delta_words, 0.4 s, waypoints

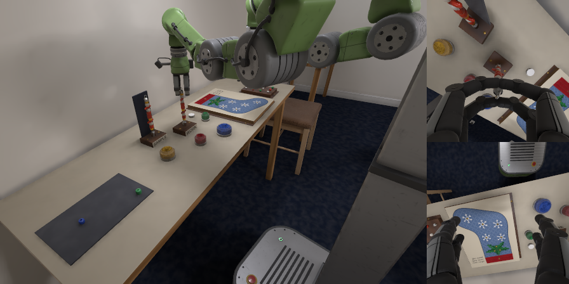R 163 289 948, 0 100 0, -67 0 -74, 126, tips 18 -74 147, 18 74 147, -18 74 147, -18 -74 147. L -127 331 842, 0 100 0, -7 0 100, 0, tips 18 6 127, 18 -3 127, -18 -6 129, -18 5 129. Base. Camera 495, -1 55 83, 100 2 0

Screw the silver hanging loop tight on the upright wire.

R right 3 up 1 near 1 tipaway 0 L right 6 up 4 away 2 ccw 7t501483491i500522484m500526481r500475481 B500500500
